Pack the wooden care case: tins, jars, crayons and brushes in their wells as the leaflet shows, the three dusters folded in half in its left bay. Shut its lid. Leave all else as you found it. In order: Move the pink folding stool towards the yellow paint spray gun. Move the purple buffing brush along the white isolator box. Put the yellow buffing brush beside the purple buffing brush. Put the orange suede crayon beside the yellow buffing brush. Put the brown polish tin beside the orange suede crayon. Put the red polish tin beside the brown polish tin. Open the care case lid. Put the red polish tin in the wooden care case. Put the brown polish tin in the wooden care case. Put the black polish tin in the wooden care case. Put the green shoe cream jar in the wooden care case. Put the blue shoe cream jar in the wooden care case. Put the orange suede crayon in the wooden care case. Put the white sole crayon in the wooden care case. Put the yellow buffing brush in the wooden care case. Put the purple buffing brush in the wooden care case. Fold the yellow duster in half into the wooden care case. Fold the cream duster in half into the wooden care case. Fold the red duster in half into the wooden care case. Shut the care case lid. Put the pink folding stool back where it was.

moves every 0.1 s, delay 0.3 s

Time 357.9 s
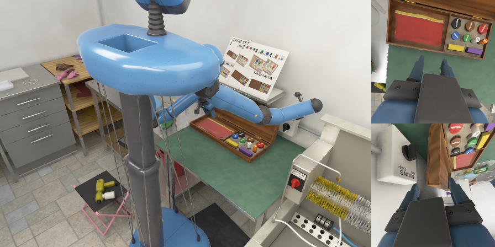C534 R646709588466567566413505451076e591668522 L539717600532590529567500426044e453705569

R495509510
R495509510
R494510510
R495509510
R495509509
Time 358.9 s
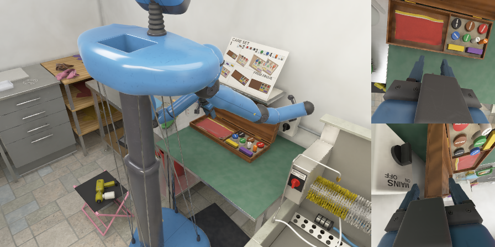C534 R641718597466567566413505451076e589668526 L539717600532590529567500425044e453705569

hold
R500500500
R500500500500500500488
R499499499501500499500
R497499497502500498500
R495499496503500497500
R494497495503500496500
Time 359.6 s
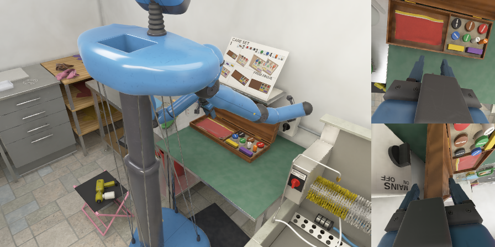C534 R641719599466567567413505451076e588669527 L539717600532590529567500425044e453705569

R493497494504499496500
R493498495504499496500
R494498495503500496500
R493498494503500496500
R493499494504500496500
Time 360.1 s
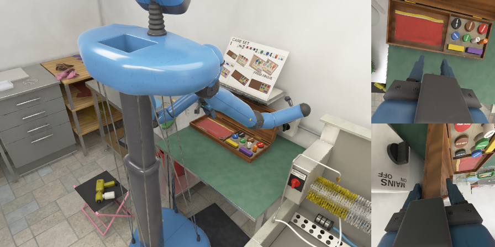C534 R638719596470565570414513451065e583677523 L539717600532590529567500425044e453705569

R493499494504500497500
R493499494504500497500
R493499495504499496500
R493499495503499496500
R493499494503499496500
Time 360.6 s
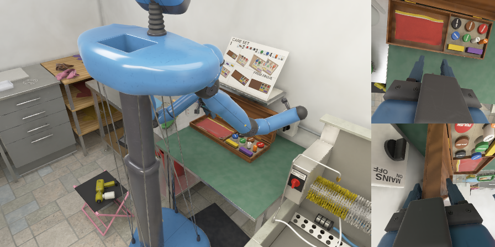C534 R635718593475562575415523453065e575685518 L539717600532590529567500425044e453705569

R492500493503499496500
R492500493503499496500
R492501494504498496500
R492501494504498496500
R492501493503499496500
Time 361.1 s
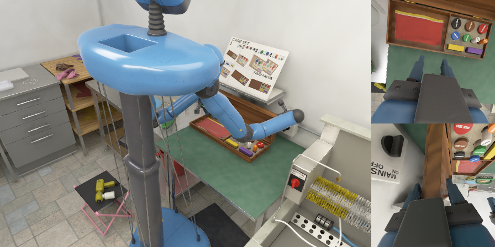C534 R632718590478559578418532453065e570690515 L539717600532590529567500425044e453705569

R492501493503499496500
R492501494503498496500
R492501494503498496500
R492502494503498496500
R493502494503498496500
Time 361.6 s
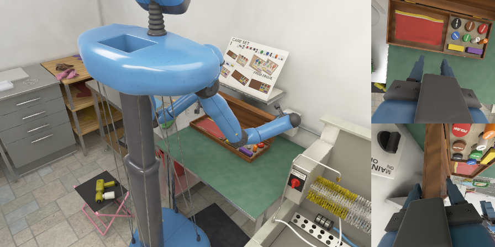C534 R627718586481555581422542453065e563695511 L539717600532590529567500425044e453705569

R492502494503499496500
R492503494503499496500
R493503494503499496500
R495502495502499497500
R495502496502499498500
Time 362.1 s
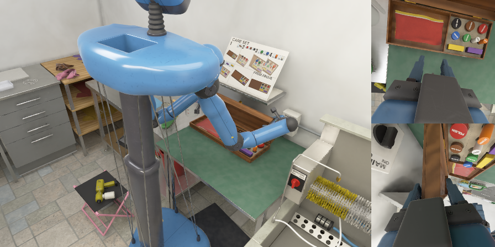C534 R623719582483551584427551454065e557698508 L539717600532590529567500425044e453705569

R496501497501499498500
hold
hold
R500500500
hold
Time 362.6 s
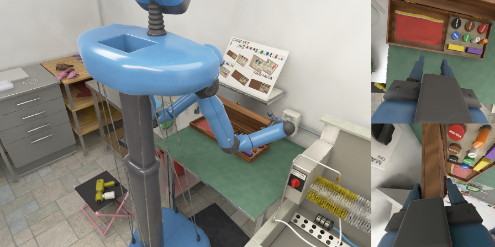C534 R620721580484549585431556454064e554700507 L539717600532590529567500425044e453705569

hold
R498501498501500499500
R496502497502499497500
R494503495503499496500
R494503494503499496500
R494504494502499496500
R494504495502499496500
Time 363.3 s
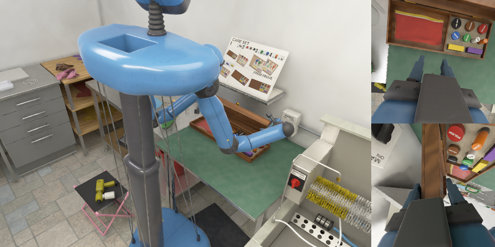C534 R619722579485548586433560455064e551701505 L539717600532590529567500425044e453705569

R494504495503498496500
R493505494503498496500
R493505494503499496500
R494505495503499496500
R494505495502499496500
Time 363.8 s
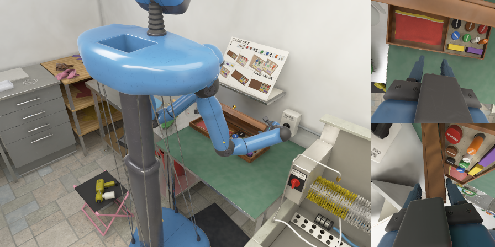C534 R616724576486545588439566456065e548702504 L539717600532590529567500425044e453705569

R494505495502499496500
R494506495503499495500
R495506495503499495500
R495506495502499496500
R494506495502499496500
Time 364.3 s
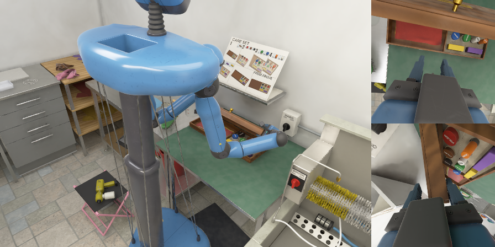C534 R612727573488541590446574459065e541704501 L539717600532590529567500425044e453705569

R495506495503499496500
R495506495503499496500
R495507495502499495500
R495507496502499495500
R495507496502499496500
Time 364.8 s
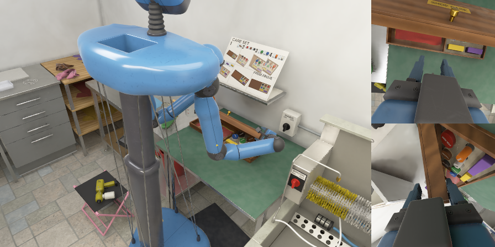C534 R610730570489538592452579462065e538705500 L539717600532590529567500425044e453705569

R495507496502499496500
R496507496503499496500
R496507496503499496500
R496506497503500496500
R496506497503500496500
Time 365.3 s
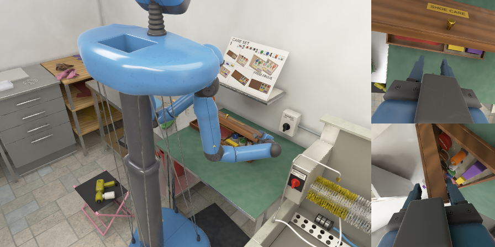C534 R607735568491534594461585465065e534705499 L539717600532590529567500425044e453705569

R497506497502500496500
R498505498502500497500
R498503498502500498500
R498503499502500498500
hold
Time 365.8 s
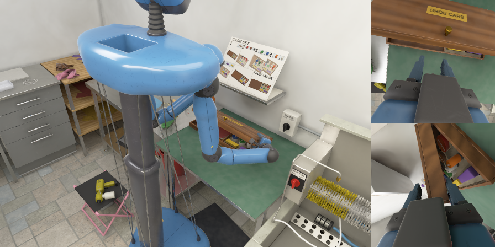C534 R605738566493529595467590470065e532706498 L539717600532590529567500425044e453705569

hold
R500499500
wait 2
L505501502
L511502504499500500500
L516503506499500501500
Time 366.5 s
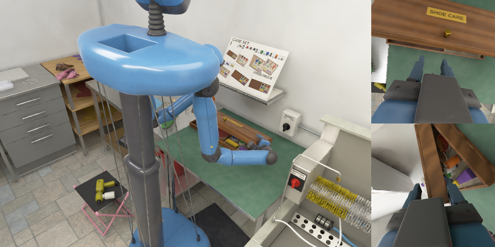C534 R605739566493528596469591472065e531706498 L539717600532590529567500425044e453705569

L519503507499500501500
L521504507499500501500
L521504507499500501500
L520504507499500501500
L520504507499500501500
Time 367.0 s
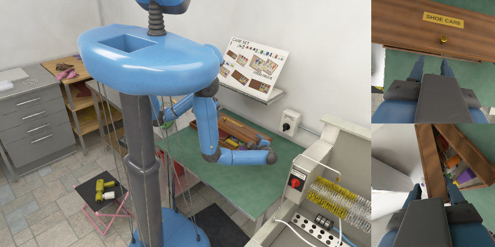C534 R605739566493528596469591472065e531706498 L548719603531591528567500426044e461703571

L520504507
L519506507499499500500
L515511507
L511516506499500500500
L508517505
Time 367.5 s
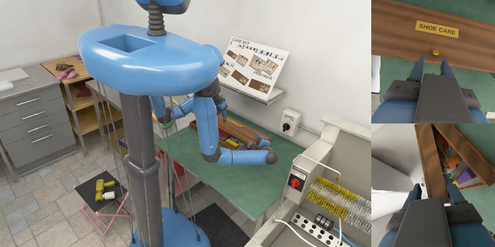C534 R605739566493528596469591472065e531706498 L558721607529592526567500426044e470701574

L505516504
L504513504
L502510503
L501505501
hold
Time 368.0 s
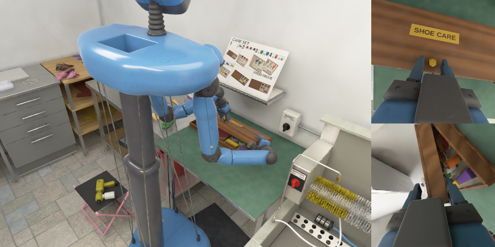C534 R605739566493528596469591472065e531706498 L564730610529592525567499426044e473699575

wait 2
L500500500500500500460
L500500500500500500460
L500499500500500500460
hold
L500499500500500500470
hold
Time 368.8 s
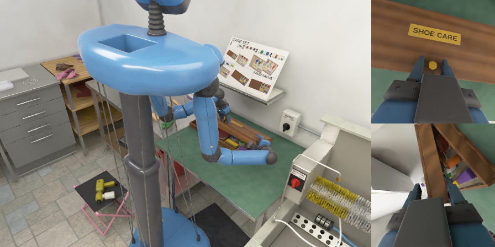C534 R605739566493528596469591472065e531706498 L564732610529592525567499426037e473699576

L500500500
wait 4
R499501496
R498501491
R498500486
R499498484
R498497483
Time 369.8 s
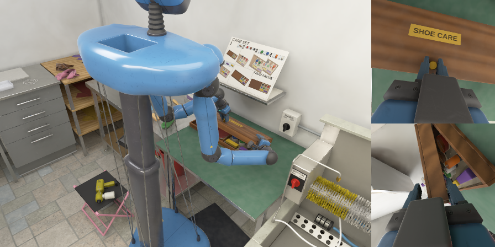C534 R605739565493528596469591472064e531706498 L564732610529592525567499426021e473699576

R498497483
R497496484
R496495485
R493495486
R491494487
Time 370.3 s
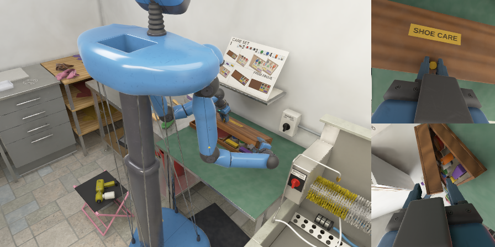C534 R604738556493528596469591472064e529706497 L564732610529592525567499426021e473699576

R490495489
R491495491
R493496492
R495498494
R497499497
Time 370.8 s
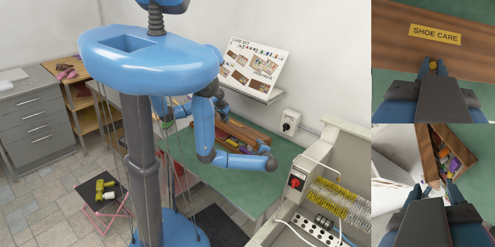C534 R599735548493528596469591471064e524706496 L564732610529592525567499426021e473699576

hold
hold
hold
L500501499501500499500
L499502499502500498500
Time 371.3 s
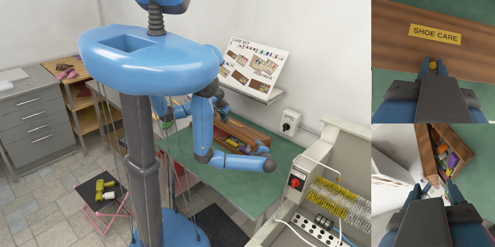C534 R597735546493528596469591471064e522706496 L564732610529592525567499426021e473699576

L498504498502500498500
L498505497503500497500
L498505497503500497500
L498505497503500497500
L498505497503501497500
L498506497503501497500
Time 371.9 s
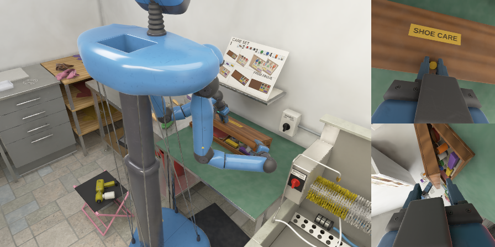C534 R597735546493528596469591471064e522706496 L563734609532590529567499426021e468701574

L498506498503500497500
L498506498502500497500
L498506498502500497500
L499505498503500497500
L499505498503500497500
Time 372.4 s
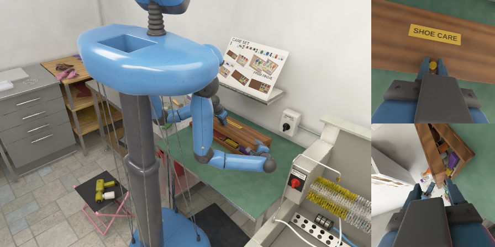C534 R597734546493528596469591471064e522706496 L561737608538586534567500426021e462703572

L499505498503500497500
L499506498503500497500
L499506498503500497500
R501500500 L499506499502501497500
L499506499502501497500
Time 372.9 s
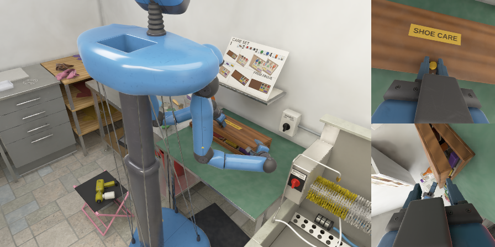C534 R597734546493528596469591471064e522706496 L560740607542583538567500426021e458704570

L500505499503500497500
L500505499502500497500
L500504499502500498500
L501503500
L501501500501500499500
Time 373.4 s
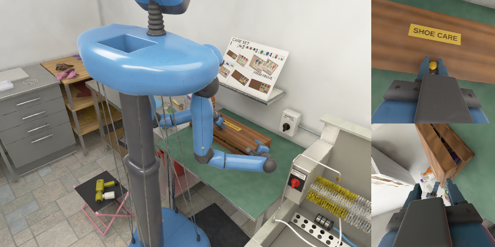C534 R597734546493528596469591471064e522706496 L559743606547578542567500426021e453705569

hold
L501500501500500500500
hold
hold
L501501500
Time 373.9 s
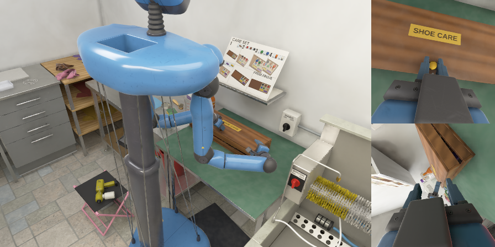C534 R597734546493528596469591471064e522706496 L559744605548576543567500426021e451705568

L501501500501500499500
L501502500
L501502500501500499500
hold
L501502500501500499500
hold
L501501501
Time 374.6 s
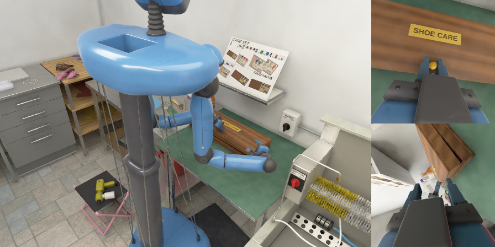C534 R597734546493528596469591471064e522706496 L558745605549575544567500426021e451706568

L501501501501500499500
hold
L501501501501500499500
L501501500
L501502500501500499500
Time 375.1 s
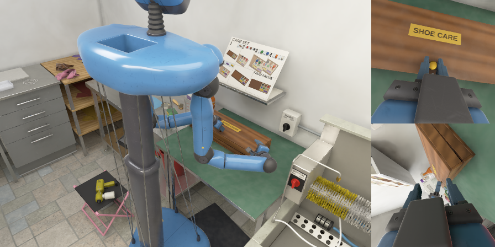C534 R597734546493528596469591471064e522706496 L558746605550574545567500426021e450706568

hold
L502501501501500499500
L502502501
L501502501501500499500
L501503500
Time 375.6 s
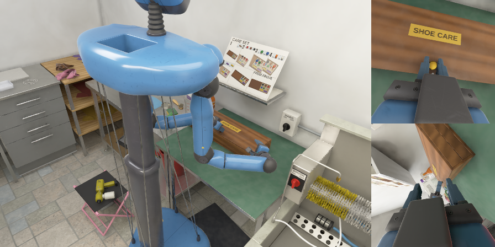C534 R597734546493528596469591471064e522706496 L558747605551572546567500426021e449706568

L501504500500500499500
L501500500500500500500
L501501501
hold
hold
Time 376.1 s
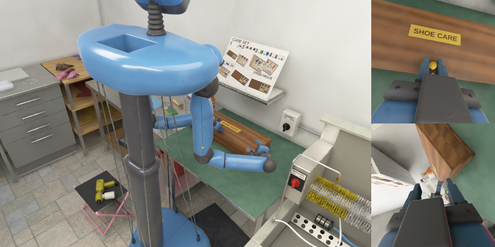C534 R597734546493528596469591471064e522706496 L558747605553570548567500426021e448706568

hold
hold
L501500500
hold
hold
hold
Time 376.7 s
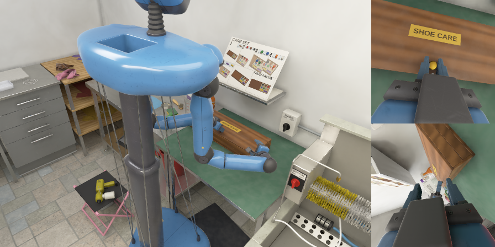C534 R597734546493528596469591471064e522706496 L558747605552571547567500426021e448706568

hold
L500500500
hold
hold
hold
L500500500500500500522
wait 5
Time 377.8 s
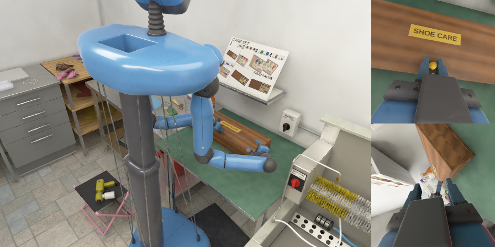C534 R597734546493528596469591471064e522706496 L558747605552571547567500426025e448706568

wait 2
R500499502500499500480 L496491496
R501499505501498499500 L492482492
R502498507502497498500 L488473490
R502498508502497498500 L485469490499500501500
R501498509502497499500 L480478495494498503500
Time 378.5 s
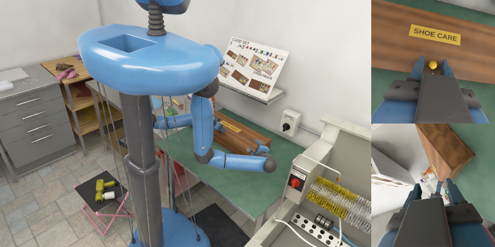C534 R597734547492528596469591471064e523706496 L557744604552571547567500426043e446706567

R501498509502497499500 L477492501490497505500
R503497509502496498500 L475501504488497506500
R503497509502496498500 L475504506488496506500
R502498509502497498500 L479504507488496506500
R502498508502497498500 L482503507487497505500
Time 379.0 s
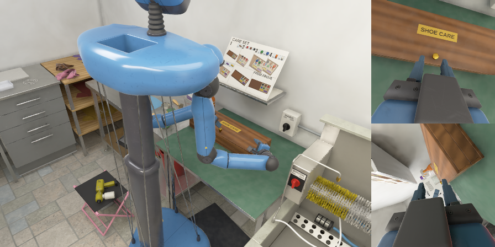C534 R598734551488524596473592473044e526706496 L548734601549576542569496428043e442706567

R502497508502496498500 L485501508487497504500
R501497509502496499500 L487501509487497504500
R501497509502497499500 L489501509486497503500
R502497510502497498500 L490501509486497502500
R502497510502497498500 L490500508486497501500
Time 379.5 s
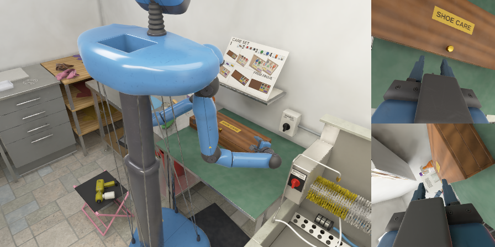C534 R600732556481521596479595475044e533706497 L536736605538590523574485435043e442706567

R501497509502497498500 L491500507487498501500
R501496509502496498500 L491499507487498500500
R501496509502496499500 L491499506486498499500
R501496510502497499500 L492500505486498497500
R500497510502497498500 L492499505487498496500
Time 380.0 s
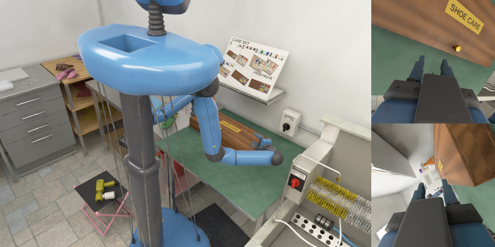C534 R600731562476518595484596478044e537705498 L531736609535594500578471444043e445706570

R500497510502497498500 L492499504487498496500
R500496510502497499500 L492499504487498495500
R501495510502497499500 L491498504487498494500
R500495510503496498500 L491498504488499493500
R500496510503496498500 L492498504489499492500
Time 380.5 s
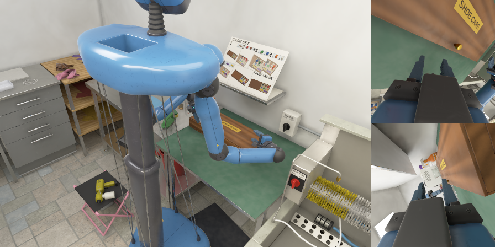C534 R601729567471515594487597480044e540704499 L526736612541589480577455456043e445706572

R500496510502497499500 L492498505489498492500
R500496511502497499500 L491498506490498491500
R500495511502497499500 L491498506491498490500
R499495511503497499500 L491497507491498489500
R498495511503497498500 L490497508492497489500
